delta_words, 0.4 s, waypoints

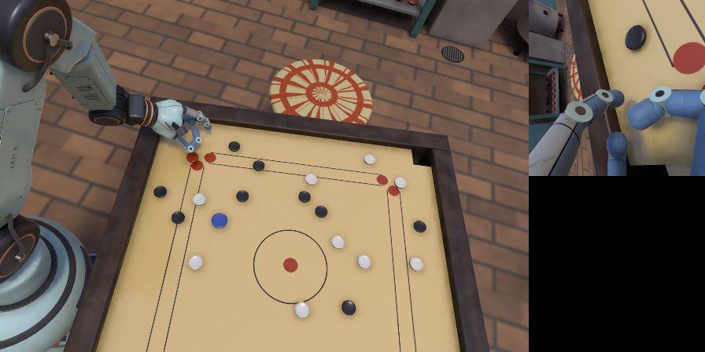R -90 757 573, 77 58 26, -55 81 -19, 10, tips 0 0 147, 17 9 109, -16 10 108. Base. Camera 800, 7 87 49, 100 -8 0

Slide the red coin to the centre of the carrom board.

R left 24 up 21 away 11 open 1t500500500i500500500m500500501 B500500500
